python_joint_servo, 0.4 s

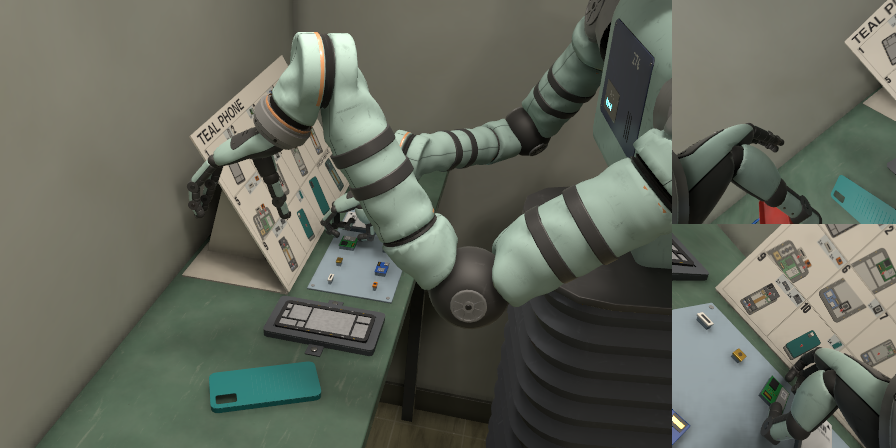R joints 16 30 -35 106 31 -91 81, 441 -191 15, -1 0 -100, 99 -16 -1, 20, tips 14 17 90, 14 62 91, 5 36 63. L joints 47 7 4 105 61 -145 67, 535 187 284, 0 0 -100, -100 0 0, 81, tips 13 10 103, 18 -89 104, 3 -90 105. Torso joints 356. Base. Camera 346 899 695, 9 -86 -51, -99 -11 1
right.servo_j([0.282, 0.525, -0.603, 1.858, 0.540, -1.593, 1.407])
right.gripper.move(0.020)
right.move_thumb(0.014, 0.017, 0.090)
right.move_index(0.014, 0.062, 0.091)
right.move_middle(0.005, 0.036, 0.063)
left.servo_j([0.818, 0.118, 0.072, 1.826, 1.058, -2.535, 1.170])
left.gripper.move(0.081)
left.move_thumb(0.013, 0.010, 0.103)
left.move_index(0.018, -0.089, 0.104)
left.move_middle(0.003, -0.090, 0.105)
torso.move(0.356)
base.move(0.000, 0.000, 0.000)

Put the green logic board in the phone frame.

right.servo_j([0.278, 0.525, -0.611, 1.844, 0.523, -1.567, 1.403])
right.gripper.move(0.015)
right.move_thumb(0.014, 0.022, 0.090)
right.move_index(0.014, 0.058, 0.091)
left.servo_j([0.818, 0.118, 0.072, 1.826, 1.059, -2.536, 1.171])
